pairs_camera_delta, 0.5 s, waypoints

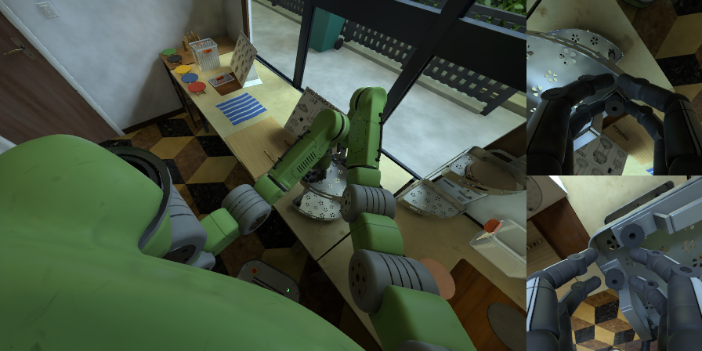R 307 -84 729, 0 53 85, 17 84 -52, 34, tips 18 -25 146, 18 25 147, -18 25 147, -18 -24 146. L 178 4 680, 0 53 85, -99 -9 6, 2, tips 18 10 144, 18 -8 143, -18 -17 146, -18 19 146. Base. Camera 899, 0 -53 -85

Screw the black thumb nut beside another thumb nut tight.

R: position x=-4 y=-12 z=-9 rotation rx=-0.3 ry=-10.5 rz=-16.6 grip=+5 thumb thumb_x=+0 thumb_y=-2 thumb_z=+0 index index_x=+0 index_y=+3 index_z=+0 middle middle_x=+0 middle_y=+2 middle_z=+0 ring ring_x=+0 ring_y=-2 ring_z=+0 | L: position x=+0 y=+0 z=+0 rotation rx=+0.0 ry=+0.0 rz=+0.1 grip=-2 thumb thumb_x=+0 thumb_y=-5 thumb_z=-3 index index_x=+0 index_y=+7 index_z=-4 middle middle_x=+0 middle_y=+17 middle_z=-7 ring ring_x=+0 ring_y=-19 ring_z=-8 | base forward=+0 left=+0 turn_left=+0.0
